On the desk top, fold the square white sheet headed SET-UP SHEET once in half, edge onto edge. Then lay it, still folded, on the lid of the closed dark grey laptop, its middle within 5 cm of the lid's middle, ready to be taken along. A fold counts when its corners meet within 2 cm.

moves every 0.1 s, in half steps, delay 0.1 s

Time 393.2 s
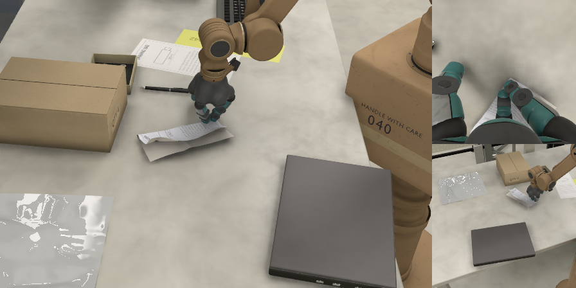C539 R507726553496599509544510411045t500423620i510506620m490506620e580602564

R500508500i499499499
Ri498499499m502499499
Ri497498498m503498498
R500508500i495497497
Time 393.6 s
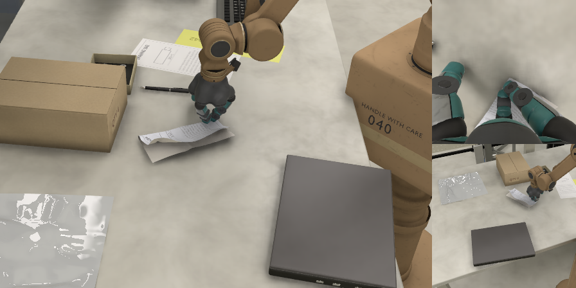C539 R507726553496600509544510411043t500423620i508505619m491505619e580602565

Ri494497496
hold
Ri499500500m502499499
Ri502501501m502499498
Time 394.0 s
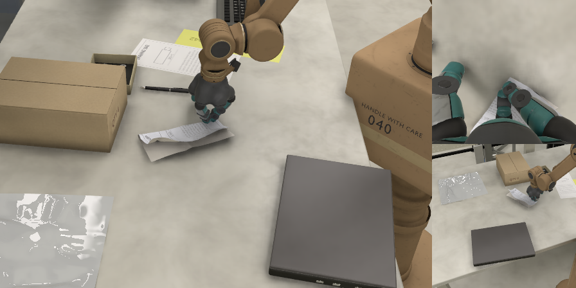C539 R507726553496600509544510411042t500423620i508504619m492505619e580602564

Rm503498498
Ri502501501
Rm505497497
Rm506497496
Rm501499499
